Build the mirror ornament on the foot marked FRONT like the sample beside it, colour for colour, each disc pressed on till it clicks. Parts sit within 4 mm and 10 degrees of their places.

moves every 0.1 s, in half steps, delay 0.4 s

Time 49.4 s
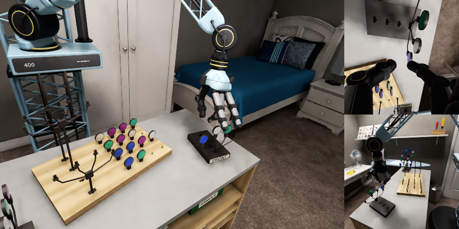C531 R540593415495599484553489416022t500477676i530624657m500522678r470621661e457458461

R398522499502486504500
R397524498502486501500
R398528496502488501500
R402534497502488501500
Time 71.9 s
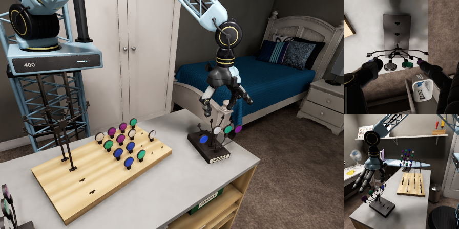C531 R555587421512599506590486541078t500448676i530620661m500549678r470624658e449459436

R494482501499504502500t500507500m500493500
R478476506499508502500t500510500m500490500
R458476513499512502500t500512500m500489500
R432486517499520504500t500512500m500488500
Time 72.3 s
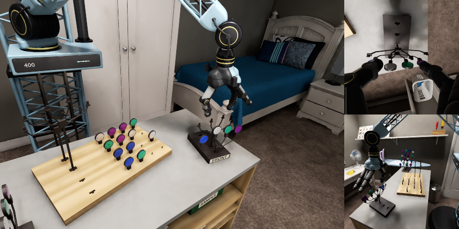C531 R555587421512599506590486541078t500448676i530624658m500549678r470622659e449459436

R413502522498526506500t500512500m500488500
R404518528498530506500t500512500m500488500
R402526527496534505500t500512500m500489500
R404528525496534505500t500505499i500501499m500493498r500499501
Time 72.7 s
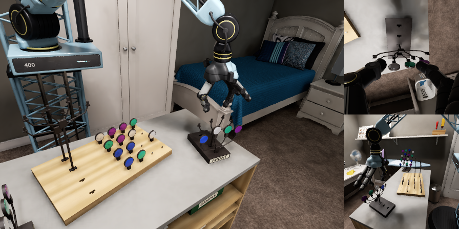C531 R551583422512599504592487536059t500457676i530623658m500540678r470625657e446454439

R409526524495534506500t500514495i500498502m500479492r500495504
R412526524495536506500t500502500i500502498m500498500r500500499
R415526524495536506500t500504499i500502498m500496499r500500499
R415526524495536504500t500511497i500499501m500487495r500496503
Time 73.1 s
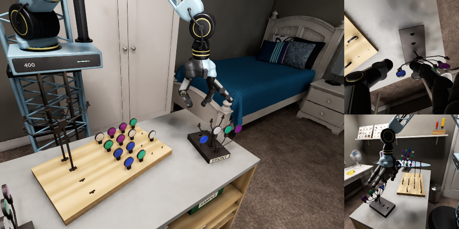C531 R531586427509600500598491515031t500471676i530623658m500526678r470625657e438443446

R415526524495534504500t500499501i500503497m500505502r500502499
R412526524495534504500t500496502r500502499
R412526524493536502500r500503497
R409528524493536502500i500504496r500501499
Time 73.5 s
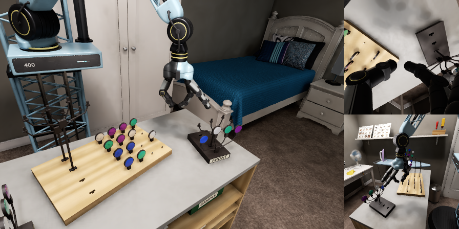C531 R512592433506600496599494489015t500478674i530622659m500516676r470623658e434437455

R408532526493534502500
R409538524493532502500
R412546524493530502500
R427554520494526501500
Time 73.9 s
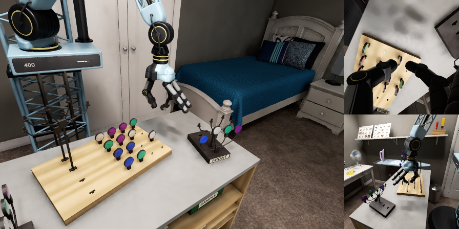C531 R493598437503600491593494463018t500478675i530622659m500519677r470624658e431433465

R452560514494520501500
R475562506497512500500
R490556503499506502500
R497540500
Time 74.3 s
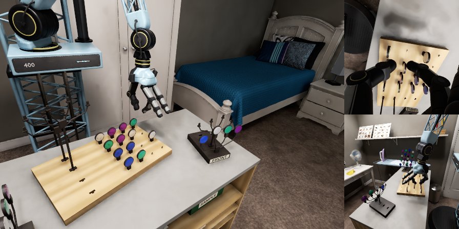C531 R472607443499599486580492440021t500477676i530622659m500521678r470625657e434434477

R500526500
R500512500
R498504499
hold
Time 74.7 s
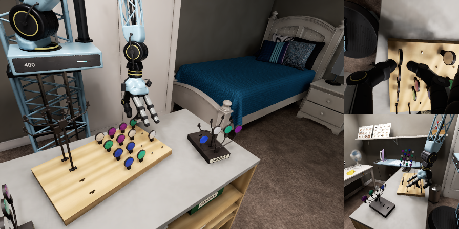C531 R467620444497599484574492434021t500477676i530622659m500521678r470625657e444442479

hold
R500500500i500503498
R502502501t500503500m500497500
R502502504t500504500m500496500
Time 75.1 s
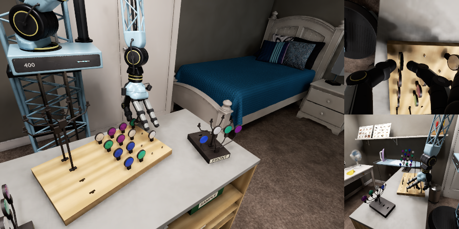C531 R467622445497599484574492434021t500477676i530622659m500521678r470625657e445443479

Rt500504500m500496500
R500500500t500504500m500496500
Rt500504500m500496500
Rt500504500m500496500
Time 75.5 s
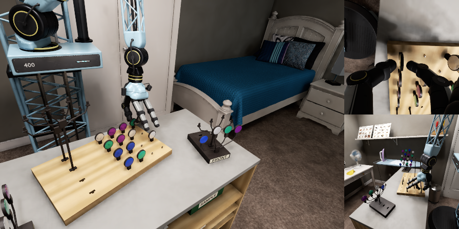C531 R467623445497599484574492434017t500479676i530624657m500519678r470625657e446444479

Rt500504500m500496500
R500498500t500504500m500495500
R500488500t500504500m500495500
R501474498t500501500m500498499
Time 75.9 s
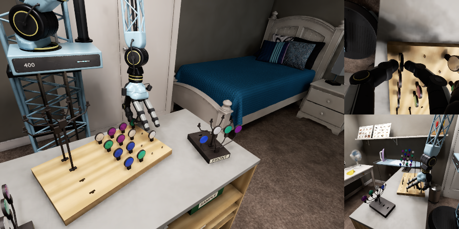C531 R467623445497599484574492434009t500482676i530624657m500515678r470625657e446444479

R511454496500502500500t500511495i500496504m500482491r500496504
R526440489500506500500t500521489i500493506m500468481r500493506
R548434479500508500500t500527485i500493506m500461474r500493506
R568436469500510500500i500492506m500462475r500492506
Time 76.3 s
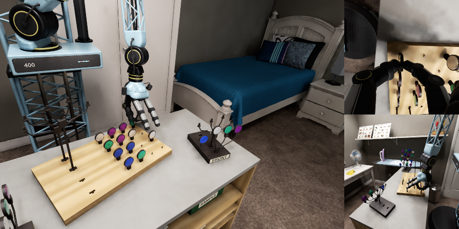C531 R467621445497599484574492434003t500485676i530625657m500512679r470625657e445443479

R582442461500512500500i500492506m500461475r500492506
R586450459500514500500i500492506r500492506
R588454459500516500500i500492505r500492505
R588456459500516500500i500492505r500492505
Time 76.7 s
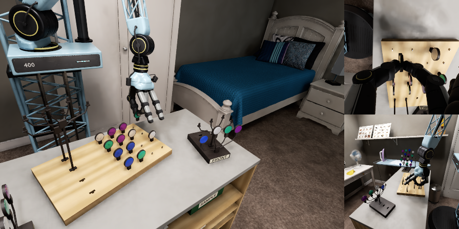C531 R475608442497599484571491431000t500487675i530618663m500510677r470618662e437436479

R588456459500514500500i500493504r500492505e522518497
R588456459498514499500i500493504r500492504
R588456459498516499500
R588456459498516499500i500495502r500496502
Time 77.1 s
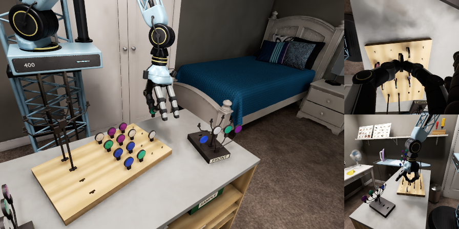C531 R493598433494599485563492423000t500487675i530608670m500510677r470608670e436436477

R588458459498514499500r500495502
R587460458500512500500i500497501
R583470460500510500500i500496501
R575482464500510497500
